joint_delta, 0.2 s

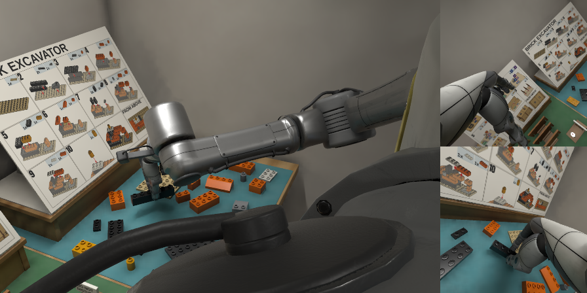R joints 42 36 -59 103 17 -92 92, 657 -179 57, 0 0 -100, 89 -46 0, 1, tips 16 37 134, 18 62 135, 7 47 70, -10 45 62. L joints 58 49 -33 129 53 -110 67, 607 186 370, 0 0 -100, -100 0 0, 104, tips 9 10 133, 25 -112 135, 6 -113 135, -11 -113 131. Torso joints 732. Base. Camera 87 282 581, 55 -67 -50, -77 -63 0

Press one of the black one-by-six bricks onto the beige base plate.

R500562515511545586409499t504536483i506466481m500501498r499501499 L501500500500501500500500
